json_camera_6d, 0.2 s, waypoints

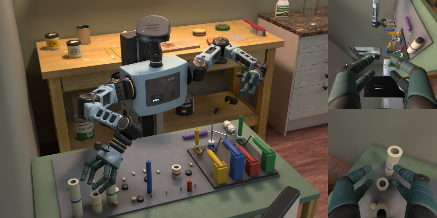R -235 247 1308, -54 83 -17, -70 -33 63, 45, tips 19 -31 131, 19 31 131, -19 31 131, -19 -31 131. L 390 -107 1864, -48 42 -77, 1 88 48, 34, tips 18 26 131, 19 -25 130, -19 -25 131, -19 25 131. Base. Camera 950, -1 -89 -46
{"right": {"position": [-0.235, 0.247, 1.308], "rotation": [-0.466, -0.457, -0.757, -0.704, -0.327, 0.631], "gripper": 0.045, "thumb": [0.019, -0.031, 0.131], "index": [0.019, 0.031, 0.131], "middle": [-0.019, 0.031, 0.131], "ring": [-0.019, -0.031, 0.131]}, "left": {"position": [0.390, -0.107, 1.864], "rotation": [-0.878, -0.224, 0.423, 0.006, 0.879, 0.476], "gripper": 0.034, "thumb": [0.018, 0.026, 0.131], "index": [0.019, -0.025, 0.130], "middle": [-0.019, -0.025, 0.131], "ring": [-0.019, 0.025, 0.131]}, "base": [0.000, 0.000, 0.000]}

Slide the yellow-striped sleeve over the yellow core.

{"right": {"position": [-0.237, 0.256, 1.310], "rotation": [-0.467, -0.469, -0.749, -0.697, -0.325, 0.639], "gripper": 0.045, "thumb": [0.019, -0.031, 0.131], "index": [0.019, 0.031, 0.131], "middle": [-0.019, 0.031, 0.131], "ring": [-0.019, -0.031, 0.131]}, "left": {"position": [0.390, -0.107, 1.864], "rotation": [-0.878, -0.224, 0.423, 0.005, 0.880, 0.476], "gripper": 0.035, "thumb": [0.018, 0.026, 0.131], "index": [0.019, -0.025, 0.130], "middle": [-0.019, -0.025, 0.131], "ring": [-0.019, 0.025, 0.131]}, "base": [0.000, 0.000, 0.000]}
